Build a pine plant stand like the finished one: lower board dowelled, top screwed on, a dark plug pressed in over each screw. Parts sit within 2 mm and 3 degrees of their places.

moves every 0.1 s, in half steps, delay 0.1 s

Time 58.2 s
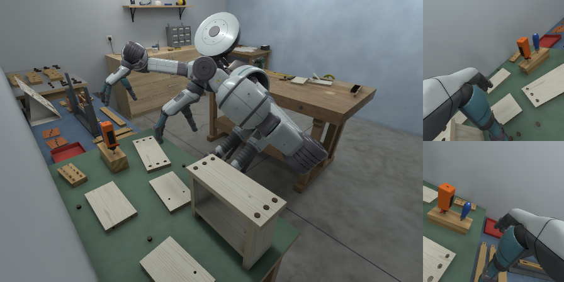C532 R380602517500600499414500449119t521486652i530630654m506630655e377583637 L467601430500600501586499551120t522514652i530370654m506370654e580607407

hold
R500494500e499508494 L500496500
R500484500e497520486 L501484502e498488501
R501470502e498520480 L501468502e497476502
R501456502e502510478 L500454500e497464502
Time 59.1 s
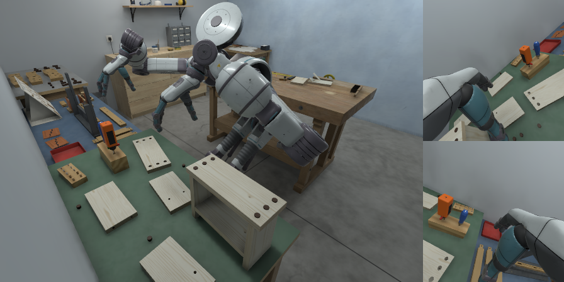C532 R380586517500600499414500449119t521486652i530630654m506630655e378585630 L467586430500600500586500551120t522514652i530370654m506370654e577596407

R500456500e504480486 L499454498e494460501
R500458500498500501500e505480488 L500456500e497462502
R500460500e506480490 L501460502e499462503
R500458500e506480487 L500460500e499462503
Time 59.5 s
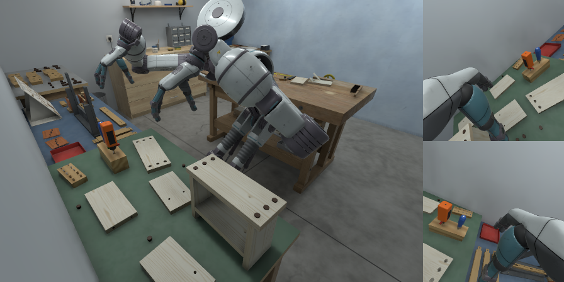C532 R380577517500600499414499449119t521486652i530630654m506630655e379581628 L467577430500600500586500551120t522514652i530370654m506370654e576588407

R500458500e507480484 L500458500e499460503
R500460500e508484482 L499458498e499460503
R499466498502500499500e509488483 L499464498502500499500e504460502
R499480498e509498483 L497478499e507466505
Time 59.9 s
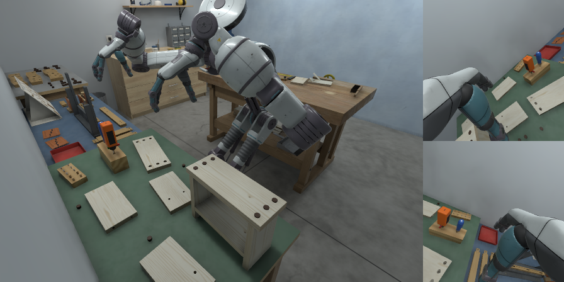C532 R380569517500600499414499449119t521486652i530630654m506630655e380577624 L467568430500600500586500551120t522514652i530370654m506370654e576580408

Re507514484 Le506484503
R500504500
hold
hold
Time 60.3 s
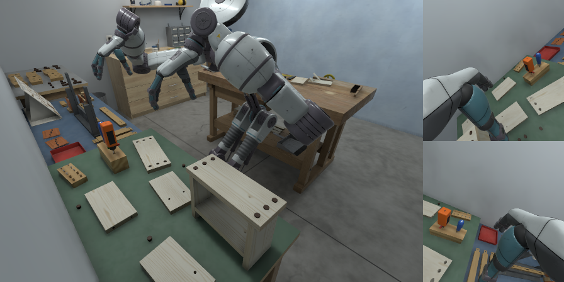C532 R380569517500600499414500449119t521486652i530630654m506630655e381579623 L466568430500600501586499551120t522514652i530370654m506370654e577578408

hold
hold
B500499506
L500500500 B499496516
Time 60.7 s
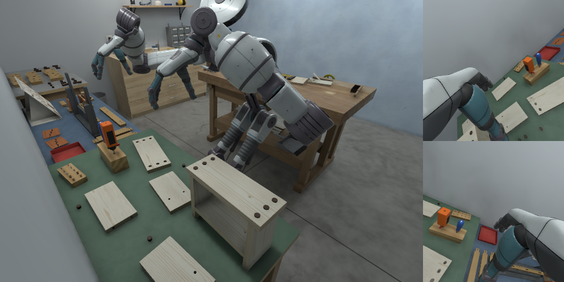C532 R380568516500600499414500449119t521486652i530630654m506630655e381579622 L467568430500600500586499552120t522514652i530370654m506370654e577578408

B498493530
B498491541
B498488552
B497486561
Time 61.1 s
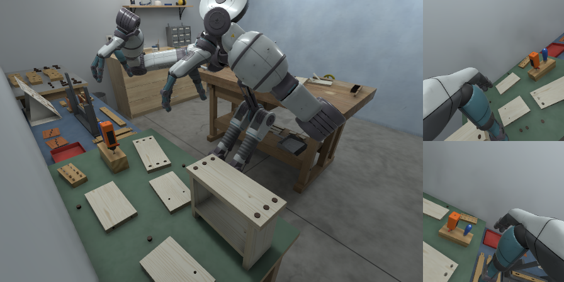C532 R387568503500600499420500440119t521486652i530630654m506630655e376579608 L483568426500600500580500561120t522514652i530370654m506370654e594578417

B497484569
B497483575
B497482580
B496482582
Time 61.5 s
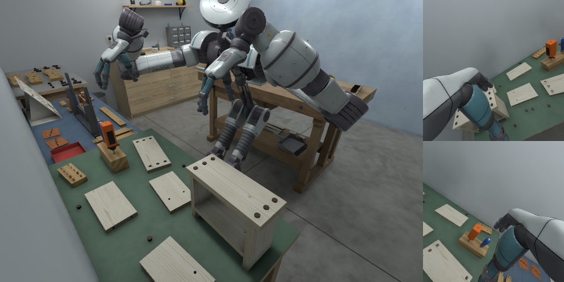C532 R403568478500600500434500425119t521486652i530630654m506630655e371579579 L513568423500600501565500576120t522514652i530370654m506370654e625578438

B496482583
B497482581
B497482578
B497483572
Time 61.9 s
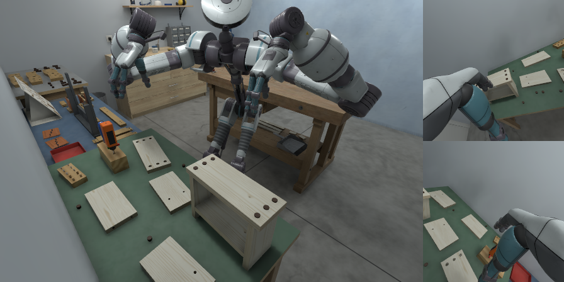C532 R428568456500600500453500411119t521486652i530630654m506630655e373579547 L547568428500600501546500589120t522514652i530370654m506370654e652578467

B497485564
B498488555
B498490546
B498492535
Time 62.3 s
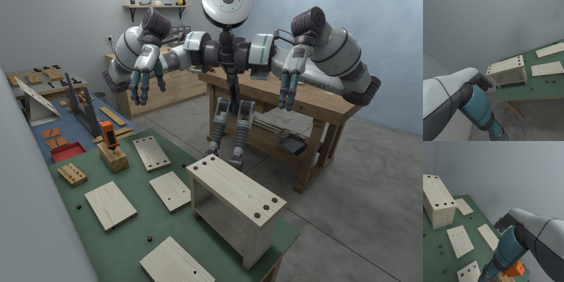C532 R447568444500600500469500405119t521486652i530630654m506630655e379579524 L570567436500600500531500595120t522514652i530370654m506370654e667578492

B499495523
B500498510
hold
hold
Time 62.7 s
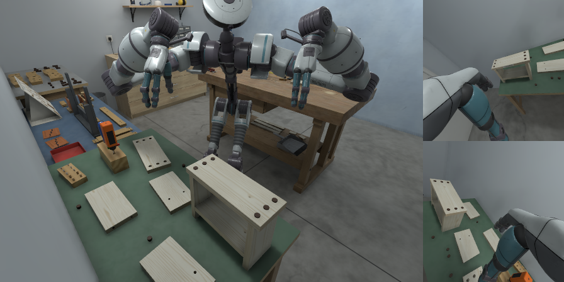C532 R453568441500600499473500404119t521486652i530630654m506630655e381579519 L575567438500600500527500596120t522514652i530370654m506370654e670578499

R493496499e492490507 L490504494t500498500i500501500m500501500 B500500501
R484488504e482474517 L477510492500502500500t500492502i500505501m500503500
R464476509e463450537 L453518485500504500500t500499500i500501500m500501500e475504468
R445466513500500500500e447430557 L432526481500506500500t500502500e463506454
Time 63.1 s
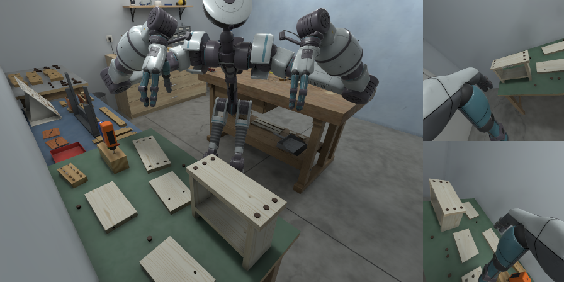C532 R448565442500600500473500404119t521486652i530630654m506630655e377574522 L569570436500600501528499596118t522510653i530373654m506372654e667579495

R423452518e437412579 L411534477500508500500e443524436
R410444523e438410590 L402538473498510501500i500499500
R404438525e448434587 L395540470498510501500
R405438524e465460568 L394540471500508500500
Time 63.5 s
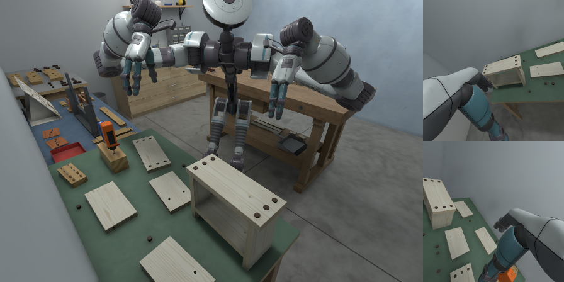C532 R432555446500600500472500404119t521486652i530630654m506630655e365558538 L552577431500600501534500594120t522512652i530371654m506371654e654586481

R413444522e475476553 L393540469500508500500
R425452517 L393538469498510501500
R442464515 L393540469498510501500
R460472511 L392538472498510501500
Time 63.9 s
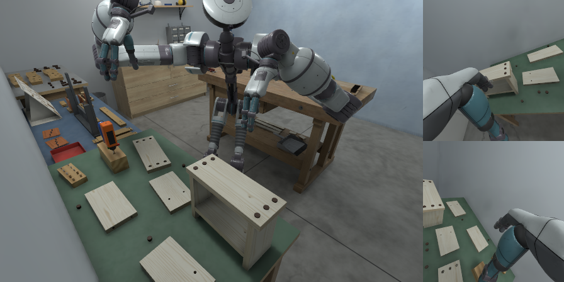C532 R416544451501600499473500404119t521486652i530630654m506630655e361554548 L527586424500600501540499591120t522512652i530372654m506371654e635593469

R481486506 L392538472498510501500
L393540469498510501500
R500500500 L393540469498508501500
L393540469498508501500
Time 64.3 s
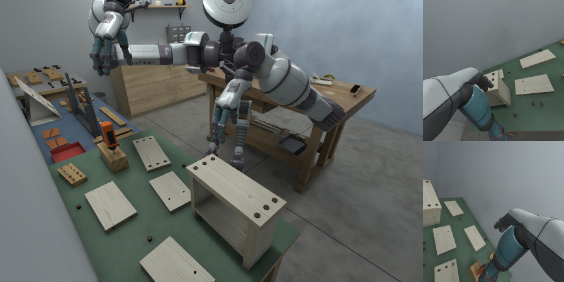C532 R414543451500600499472500404119t521486652i530630654m506630655e361554549 L507593419500600501546499589120t522512652i530372654m506371654e616598461

L393538469498510501500e417512476
L393538469498510501500e419508479
L393538469498510501500
L393540469499510503500
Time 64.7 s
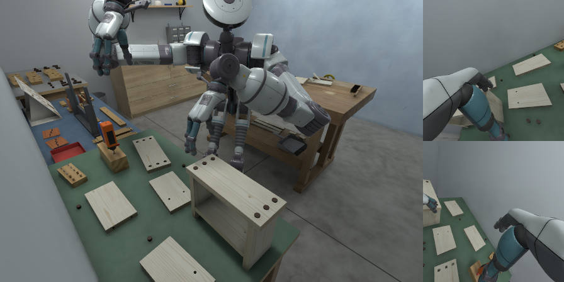C532 R414543451500600499472500404119t521486652i530630654m506630655e361553549 L485601413501600501552499586120t522512652i530372654m506371654e598600456

L393540469499510503500
L394540468498508501500
L394540468498508501500
L393540469497508502500e417500496
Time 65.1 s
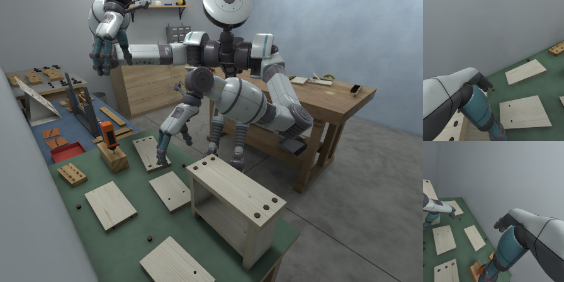C532 R414543451500600499472500404119t521486652i530630654m506630655e361553549 L463609407501600501557498582120t522512652i530372654m506371654e579601454

L393542469498510504500e418498498
L394542468499510503500
L396544467499510503500
L394544468497508502500
